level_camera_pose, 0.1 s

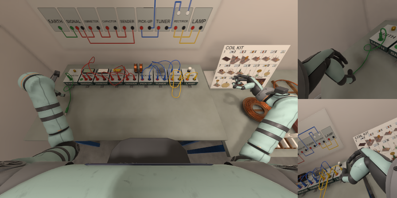R 410 382 325, -85 34 40, 42 0 91, 11, tips 15 23 91, 14 56 91, 5 36 62. L -491 466 289, 9 97 24, 100 -9 -3, 11, tips 15 -23 90, 15 -56 91, 5 -36 63. Base. Head 0 55. Camera 578, 0 86 50, 100 0 0
R603595331415534540542500591011t500500500i500500500m500500500 L377617322509597524600491497011t500500500i500500500m500500500 B500500500 E500500

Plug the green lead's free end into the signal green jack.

Ri500500501m500500499 L377617319504599512600495506011 E500499
